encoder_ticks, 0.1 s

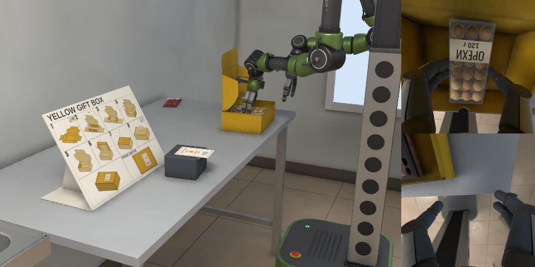R joints 4 -31 117 41 -83 79, 291 -162 106, 14 0 -99, 0 -100 0, 93, tips 0 -56 145, 12 55 147, -12 55 146. L joints -26 -7 94 35 -62 104, 420 4 75, 18 1 -98, 3 -100 0, 65, tips 0 42 145, 12 -40 147, -12 -39 146. Torso joints 768. Base. Camera -177 1975 632, 37 -88 -31, -92 -39 0
2094,1698,3377,2515,1099,2952,93,0,-56,145,12,55,147,-12,55,146,1747,1967,3114,2441,1346,3237,65,0,42,145,12,-40,147,-12,-39,146,768,0,0,2048

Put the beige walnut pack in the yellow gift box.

2094,1698,3377,2515,1099,2952,94,0,-56,145,12,55,147,-12,55,146,1747,1973,3080,2451,1369,3217,50,0,28,144,12,-29,145,-12,-27,144,768,0,0,2048
